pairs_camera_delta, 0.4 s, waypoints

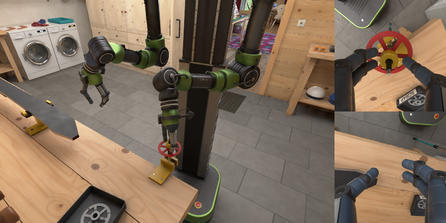R -304 -42 806, -1 83 56, 97 15 -21, 39, tips 0 -29 146, 12 28 147, -12 28 146. L 10 118 700, 0 83 56, 22 55 -81, 41, tips 0 30 145, 12 -28 147, -12 -29 147. Base. Camera 612, 0 -83 -56

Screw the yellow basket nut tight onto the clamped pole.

R: position x=+0 y=+0 z=+0 thumb thumb_x=+0 thumb_y=+0 thumb_z=+0 index index_x=+0 index_y=+1 index_z=+0 middle middle_x=+0 middle_y=+0 middle_z=+0 | L: position x=+0 y=-20 z=-13 grip=+3 thumb thumb_x=+0 thumb_y=+1 thumb_z=+0 index index_x=+0 index_y=-1 index_z=+0 middle middle_x=+0 middle_y=-2 middle_z=+0 | base forward=+0 left=+0 turn_left=+0.0
